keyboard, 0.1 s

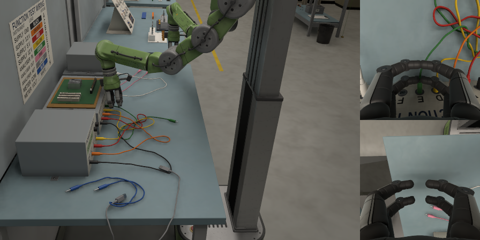R -8 696 1993, 0 100 0, 6 0 -100, 21, tips 19 -18 130, 18 18 131, -18 18 131, -18 -18 130. L -245 747 1429, 17 98 -8, 5 -9 -99, 0, tips 19 6 129, 18 -4 129, -18 -8 131, -18 8 131. Base. Camera 781, 2 49 87, 100 -5 0

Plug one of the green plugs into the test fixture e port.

R> a7 f1 s5 e5 L> d6 r8 i1 j2 z15 thumb 1 5 2 index 0 -7 3 middle 0 -7 3 ring 0 8 3
